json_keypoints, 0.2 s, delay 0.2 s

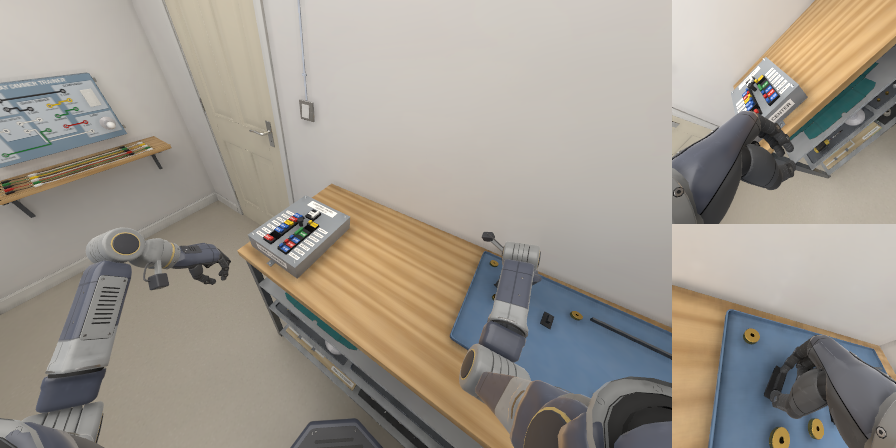R 497 -584 26, 0 0 -100, 32 -95 0, 16, tips 15 26 124, 15 68 125, 6 44 63, -10 43 56, -22 42 51. L 486 309 138, 0 0 -100, -66 75 0, 11, tips 15 -34 123, 24 -60 125, 6 -62 124, -10 -40 66, -21 -39 59. Base. Head -3 43. Camera 116 -4 672, 73 -4 -68, -5 -100 0
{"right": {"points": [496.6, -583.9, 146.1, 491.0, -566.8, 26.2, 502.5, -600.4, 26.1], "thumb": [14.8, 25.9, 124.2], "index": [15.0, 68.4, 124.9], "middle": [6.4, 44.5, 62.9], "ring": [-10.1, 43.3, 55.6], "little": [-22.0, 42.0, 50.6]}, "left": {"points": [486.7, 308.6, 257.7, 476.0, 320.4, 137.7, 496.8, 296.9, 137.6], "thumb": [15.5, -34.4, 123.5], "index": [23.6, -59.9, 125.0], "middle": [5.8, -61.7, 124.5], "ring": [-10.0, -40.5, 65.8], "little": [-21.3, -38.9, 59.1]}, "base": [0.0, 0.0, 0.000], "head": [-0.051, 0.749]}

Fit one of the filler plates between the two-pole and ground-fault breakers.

{"right": {"points": [496.5, -583.4, 152.5, 490.2, -563.8, 32.6, 503.4, -602.5, 32.5], "thumb": [14.8, 23.5, 124.3], "index": [14.9, 72.8, 124.9], "ring": [-10.3, 43.6, 55.4], "little": [-21.6, 42.0, 50.6]}, "left": {"points": [508.2, 403.6, 257.7, 495.0, 416.0, 137.6, 521.7, 390.5, 137.8], "thumb": [15.1, -30.6, 124.5], "index": [24.0, -62.5, 125.2], "middle": [5.8, -62.8, 125.4], "ring": [-10.0, -39.5, 66.2], "little": [-20.8, -39.0, 59.6]}}
